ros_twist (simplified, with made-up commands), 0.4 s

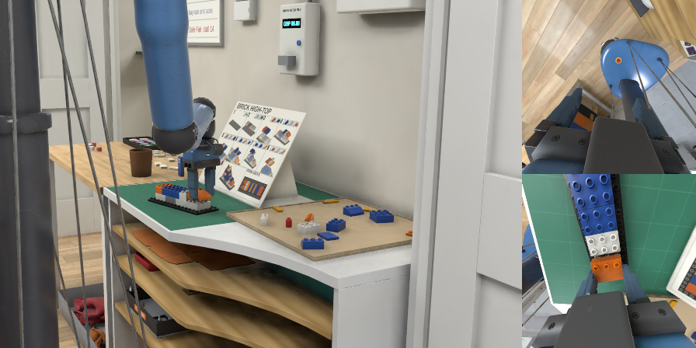R 500 -58 53, -1 0 -100, 95 -33 -1, 46. L 134 225 100, -9 -1 -100, 0 -100 1, 94. Base. Camera -1000 -957 451, 88 42 -19, 43 -90 1

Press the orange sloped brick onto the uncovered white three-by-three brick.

right_twist: {linear: {x: 0.008, y: 0.016, z: -0.011}, angular: {x: -0.01, y: -0.03, z: 0.00}}
right_gripper: {position: 0.037}
left_twist: {linear: {x: 0.000, y: 0.000, z: 0.000}, angular: {x: 0.00, y: 0.00, z: 0.00}}
left_gripper: {position: 0.094}
cmd_vel: {linear: {x: 0.000, y: 0.000}, angular: {z: 0.000}}
